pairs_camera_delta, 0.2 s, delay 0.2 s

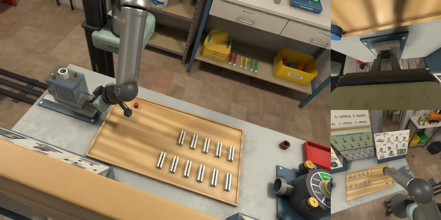R -285 -30 844, -71 16 68, -39 72 -57, 25. Base. Camera 757, 13 -57 -81

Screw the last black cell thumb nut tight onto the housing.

position x=-2 y=+0 z=+0 rotation rx=-5.7 ry=+24.5 rz=+35.3 grip=-25 | base forward=+0 left=+0 turn_left=+0.0
